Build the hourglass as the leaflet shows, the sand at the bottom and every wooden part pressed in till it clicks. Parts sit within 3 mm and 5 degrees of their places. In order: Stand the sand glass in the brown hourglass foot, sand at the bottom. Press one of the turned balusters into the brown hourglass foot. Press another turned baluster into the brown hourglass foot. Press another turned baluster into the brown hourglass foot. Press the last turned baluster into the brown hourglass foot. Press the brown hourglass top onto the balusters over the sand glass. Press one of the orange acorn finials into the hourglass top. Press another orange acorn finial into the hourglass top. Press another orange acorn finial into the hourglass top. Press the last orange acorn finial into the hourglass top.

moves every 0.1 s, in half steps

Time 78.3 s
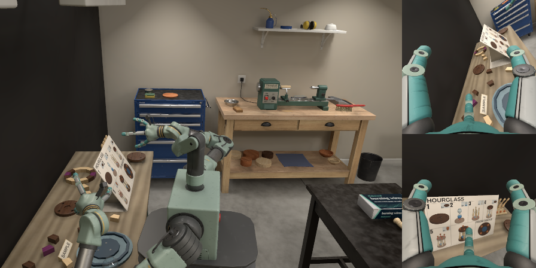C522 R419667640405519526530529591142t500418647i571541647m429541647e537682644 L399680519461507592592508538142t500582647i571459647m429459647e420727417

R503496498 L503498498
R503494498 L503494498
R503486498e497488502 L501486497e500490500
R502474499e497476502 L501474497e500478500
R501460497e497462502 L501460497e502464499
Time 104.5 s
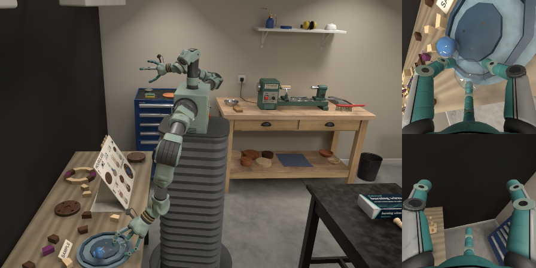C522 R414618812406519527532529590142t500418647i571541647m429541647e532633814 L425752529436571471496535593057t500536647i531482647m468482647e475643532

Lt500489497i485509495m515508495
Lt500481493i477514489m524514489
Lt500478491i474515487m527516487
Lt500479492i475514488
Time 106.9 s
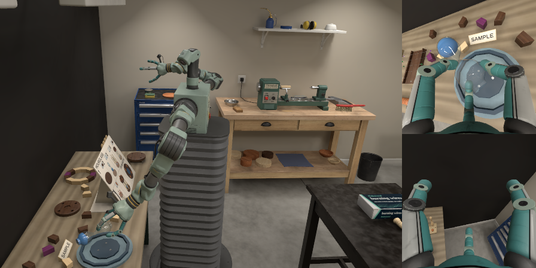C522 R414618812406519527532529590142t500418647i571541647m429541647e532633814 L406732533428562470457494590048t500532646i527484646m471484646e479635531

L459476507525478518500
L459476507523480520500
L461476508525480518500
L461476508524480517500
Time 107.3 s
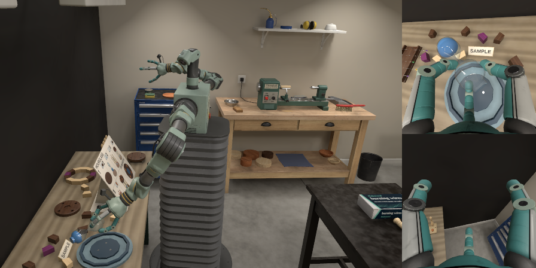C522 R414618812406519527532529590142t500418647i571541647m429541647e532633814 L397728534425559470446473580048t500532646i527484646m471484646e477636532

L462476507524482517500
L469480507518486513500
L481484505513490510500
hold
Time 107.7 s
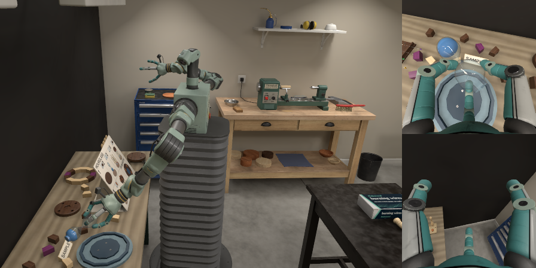C522 R414618812406519527532529590142t500418647i571541647m429541647e532633814 L391725535423556470442458570048t500532646i526484646m471484646e476637532

L497492502502496503500i477515489m525517488
L501496502
hold
hold
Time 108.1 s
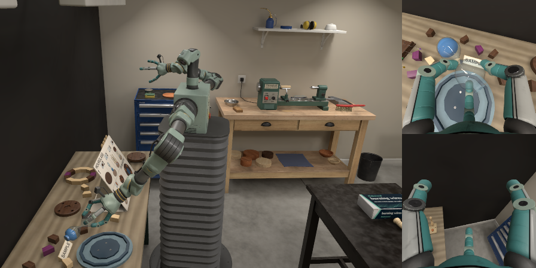C522 R414618812406519527532529590142t500418647i571541647m429541647e532633814 L391724535423556469441457568048t500532646i526484646m471484646e475637532

L489500509505502503500
L477500519511502507500
L455502533519502511500
L443502543524502514500
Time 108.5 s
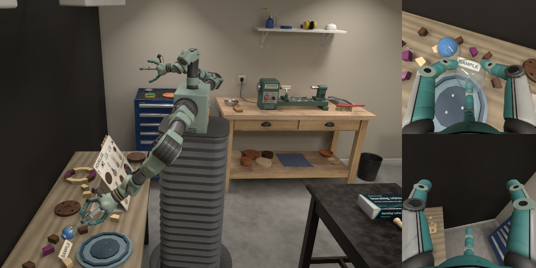C522 R414618812406519527532529590142t500418647i571541647m429541647e532633814 L385725539420554474444449565048t500532646i526484646m471484646e473639532

L432504552530502515500
L428502555532502515500
L428502555534502514500
L430500553533502512500
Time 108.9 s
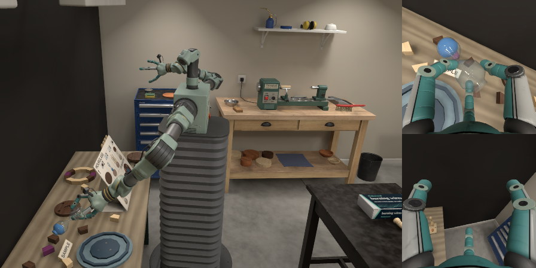C522 R413618812406519527532529590142t500418647i571541647m429541647e532633814 L372726549415551486450432554048t500532646i526484646m471484646e466645534

L433500551534504511500
L434498552534504511500
L436498551535504508500
L438496550535504505500e457522517
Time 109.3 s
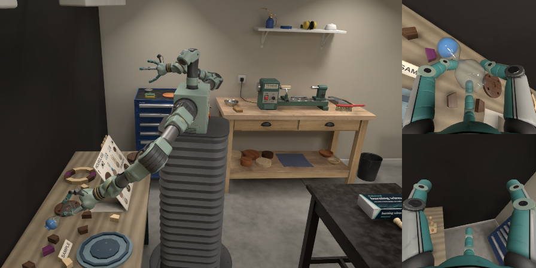C522 R414618812406519527532529590142t500418647i571541647m429541647e532633814 L359726559412548499455419538048t500532646i526484646m471484646e460651536

L439494546537504504500e460522517
L442492546535506503500i478516489m526516488
L447490542536506500500
L448488541534506498500
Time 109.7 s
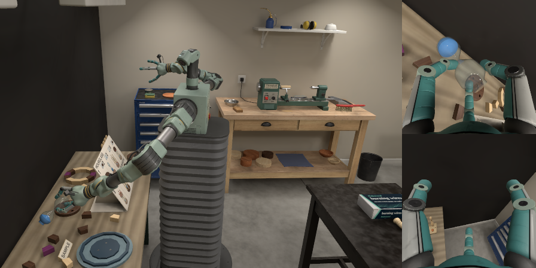C522 R414618812406519527532529590142t500418647i571541647m429541647e532633814 L348725567412546512457412521048t500532646i527485646m471484646e453655539

L453486537535506495500
L456486538535506495500
L462484533535508493500
L465482530534508491500
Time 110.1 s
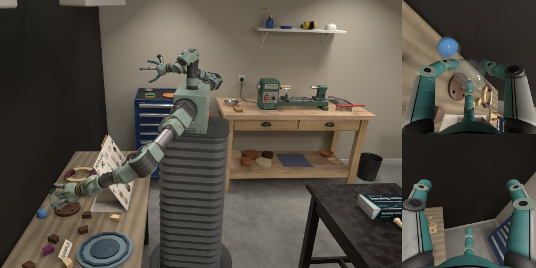C522 R414618812406519527532529590142t500418647i571541647m429541647e532633814 L340723574415546526454412503048t500532646i527485646m472484646e449660542

L470480529531508488500
L469480532532508485500
L471482534530508483500
L473482537530506483500
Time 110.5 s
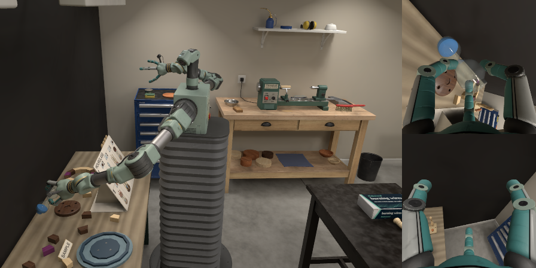C522 R414618812406519527532529590142t500418647i571541647m429541647e532633814 L334721580421547539445417489048t500532646i527485646m472484646e445662546

L478484540528506480500
L484484544525506477500
L486488547523506474500i477514489m524517488
L493490552520504471500
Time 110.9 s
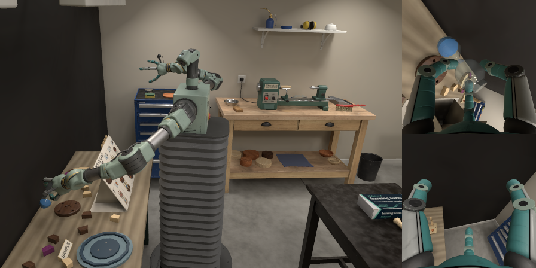C522 R414618812406519527532529590142t500418647i571541647m429541647e532633814 L331719589430551550433429478048t500532646i527485646m472484646e437660549

L499496557515504468500
L506498559508504465500
L512502560503502465500
L516502559500502464500
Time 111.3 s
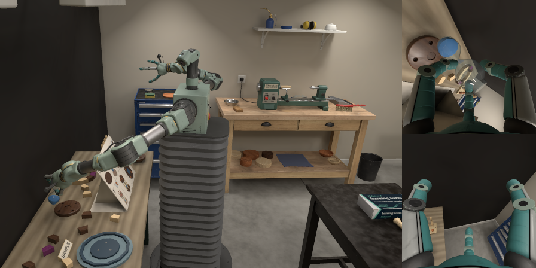C522 R414618812406519527532529590142t500418647i571541647m429541647e532633814 L332720600443562554419446476048t500532646i527485646m472484646e429654553

L518506557500502464500
L518508555499502467500
L514518540500500474500
L510526525500500484500
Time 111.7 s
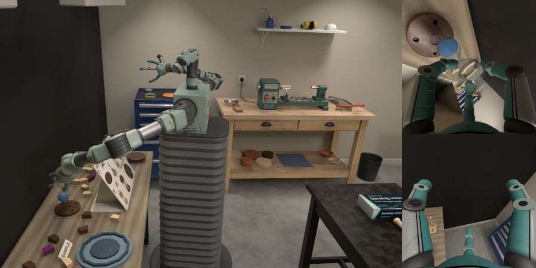C522 R414618812406519527532529590142t500418647i571541647m429541647e532633814 L335723608456571554410462477048t500532646i527485646m472484646e422648558

L505522509499500493500
L504512502
hold
L504498499
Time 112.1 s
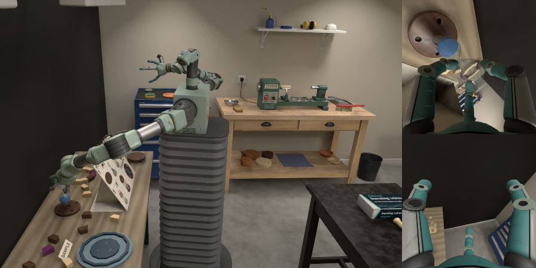C522 R414618812406519527532529590142t500418647i571541647m429541647e532633814 L335726609457572554410464477048t500532646i527485646m472484646e420649560

hold
hold
Lt500479492m524518488
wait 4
L507510499502500499500
L510524500500500497500
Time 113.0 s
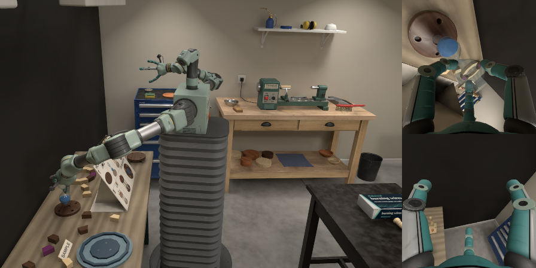C522 R414618812406519527532529590142t500418647i571541647m429541647e532633814 L336726609457572554410464477048t500532646i527485646m472484646e421650560

L512530498
L507524499502500499500
L504520499
L503516500
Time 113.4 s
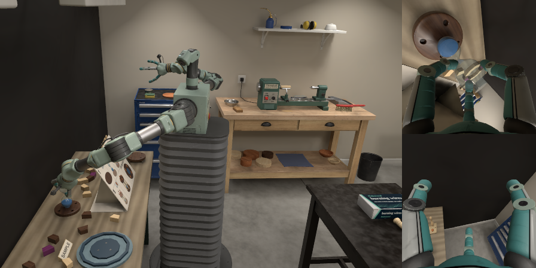C522 R414618812406519527532529590142t500418647i571541647m429541647e532633814 L337731609459573555409466477048t500532646i527485646m472484646e421653561

hold
L502502499
hold
hold
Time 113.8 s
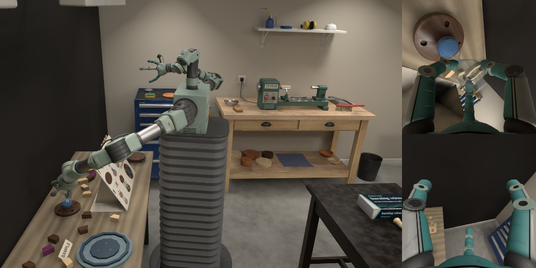C522 R414618812406519527532530590142t500418647i571541647m429541647e532633814 L337733609458573555409466477048t500532646i527485646m471484646e420655561

hold
Lt500484494i483511493m519514491
L502498499t500494498i494504498m507505498
Lt500501500i501500500m500499500
L503494498t500502500i502499500m499499500
L509486493t500503500i503498500m498498500
L515474483t500503500i503498500m497498500
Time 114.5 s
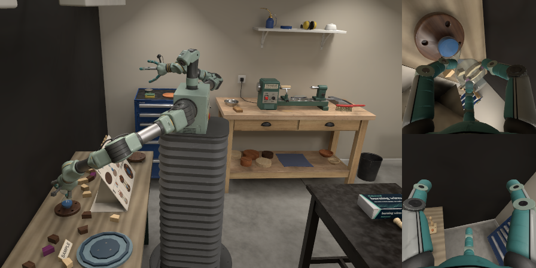C522 R413618812406519527532529590142t500418647i571541647m429541647e532633814 L337732608459573555409466477055t500536646i530483646m469483646e421654561

L520462474t500512500i513493500m489494500
L528454468t500512500i513493500m489493500
L540450460499502506500t500510501
L552446453503504513500i505497500m496497500
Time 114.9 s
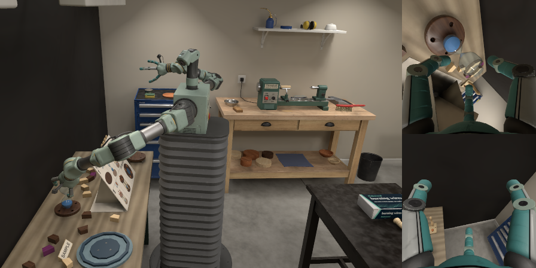C522 R414618812406519527532529590142t500418647i571541647m429541647e532633814 L343724602457572555410464477080t500548646i542476646m458476646e426649554

L564446446505508522500
L572446443506508526500
L576448442507510531500
L575448443507510531500
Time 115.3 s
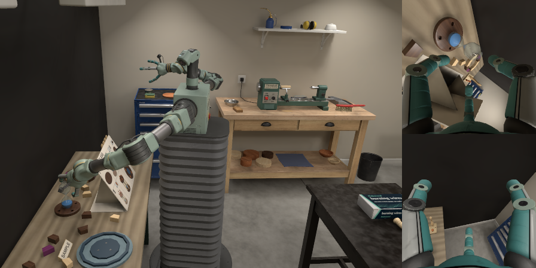C522 R414618812406519527532529590142t500418647i571541647m429541647e532633814 L355715592449562559416450480082t500549647i542476646m458476646e443646542

L575448443504508527500
L573446444500504523500
L573444444497502515500
L572440445495500507500
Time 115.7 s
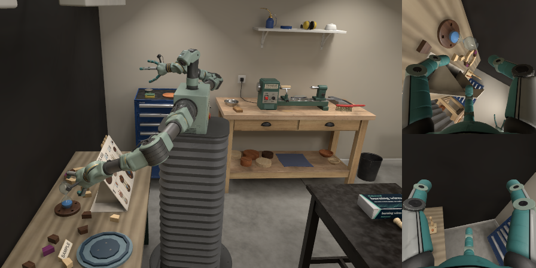C522 R414618812406519527532529590142t500418647i571541647m429541647e532633814 L368705582443556560422439482082t500549647i542476646m458476646e461642535

L570440447493498501500
L567440449491496495500
L559444453487492490500
L553448458485490484500
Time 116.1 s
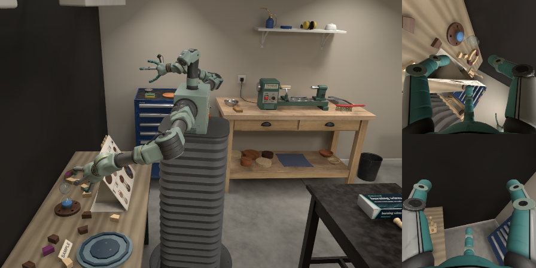C522 R414618812406519527532529590142t500418647i571541647m429541647e532633814 L379695572443561555421441484082t500549647i542476646m458476646e476634532

L547450463485490481500
L544452465484488480500
L542452466481486477500
L542452466480484475500
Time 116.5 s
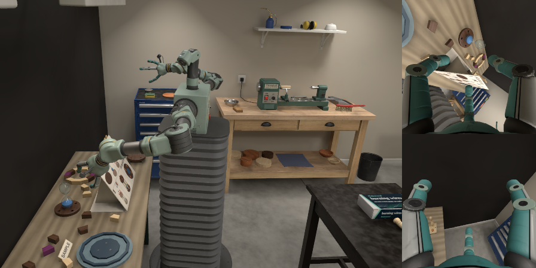C522 R414618812406519527532529590142t500418647i571541647m429541647e532633814 L387687566448574543415450483082t500549647i542476646m458476646e485628531

L539456469481484477500e524484501
L532462472483484478500
L522470480486488483500
L517478486490492488500
